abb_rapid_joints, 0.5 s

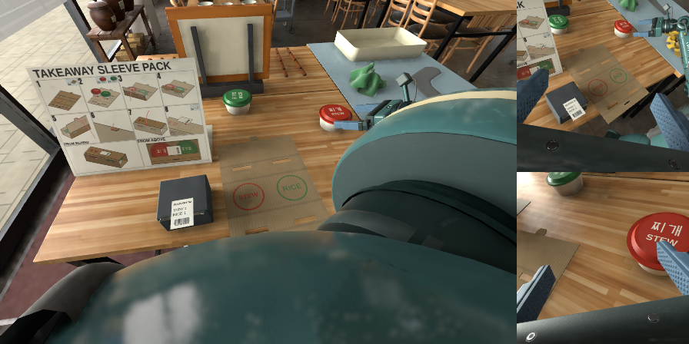R joints -23 27 66 106 -97 75 -46, 314 -577 131, 87 10 -47, 9 -100 -3, 110. L joints 77 44 -19 139 -74 82 27, 280 71 448, 29 -82 -49, -94 -33 0, 110. Torso joints 387. Base. Head -39 52. Camera 88 -47 508, 48 -38 -79, -62 -78 0
T_ROB_R: MoveAbsJ [-22.6,26.8,66.1,105.8,-97.2,75.2,-46.5], vmax, fine, tool0;
T_ROB_R: g_MoveTo 110.0;
T_ROB_L: MoveAbsJ [77.2,44.0,-19.1,138.6,-73.9,81.7,27.2], vmax, fine, tool0;
T_ROB_L: g_MoveTo 110.0;
Set_torso [387.2];
Set_base [0.0,0.0,0.0];
Set_head [-38.6,52.0];

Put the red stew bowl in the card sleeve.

T_ROB_R: MoveAbsJ [-19.7,27.7,67.8,95.6,-100.4,68.2,-51.2], vmax, fine, tool0;
Set_base [-0.1,0.1,0.0];
